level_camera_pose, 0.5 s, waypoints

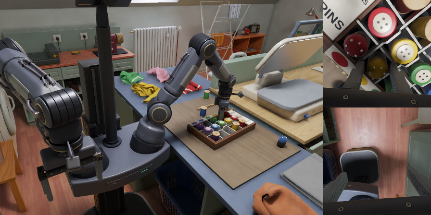R -195 461 402, 0 100 0, -84 0 -55, 110. L 364 679 1113, 0 100 0, -14 0 -99, 45. Base. Camera 1598, 2 50 87, 100 -4 0
R451615350500600500416500445110 L591670528500600500486500401045 B500500500

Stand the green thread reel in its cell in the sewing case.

R451615351 L591663532500600500486500401045
